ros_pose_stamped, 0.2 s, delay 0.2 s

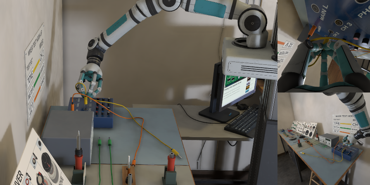R 729 173 117, -2 76 -65, -94 20 26, 9, tips 0 -12 144, 11 -3 143, 8 10 144, -6 11 145, -13 -7 144. Camera 243 1944 853, 13 -92 -36, -99 -16 5
pose: {position: {x: 0.7289, y: 0.1733, z: 0.1169}, orientation: {x: -0.529, y: 0.737, z: 0.347, w: 0.238}}
gripper: {position: 0.0086}
thumb: {thumb_x: 0.0000, thumb_y: -0.0120, thumb_z: 0.1443}
index: {index_x: 0.0112, index_y: -0.0034, index_z: 0.1434}
middle: {middle_x: 0.0077, middle_y: 0.0102, middle_z: 0.1436}
ring: {ring_x: -0.0057, ring_y: 0.0107, ring_z: 0.1449}
little: {little_x: -0.0125, little_y: -0.0066, little_z: 0.1443}

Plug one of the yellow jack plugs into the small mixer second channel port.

pose: {position: {x: 0.7282, y: 0.1735, z: 0.1136}, orientation: {x: -0.528, y: 0.738, z: 0.347, w: 0.237}}
gripper: {position: 0.0000}
thumb: {thumb_x: 0.0000, thumb_y: -0.0108, thumb_z: 0.1436}
index: {index_x: 0.0095, index_y: -0.0027, index_z: 0.1426}
middle: {middle_x: 0.0061, middle_y: 0.0086, middle_z: 0.1426}
ring: {ring_x: -0.0043, ring_y: 0.0062, ring_z: 0.1427}
little: {little_x: -0.0101, little_y: -0.0034, little_z: 0.1424}
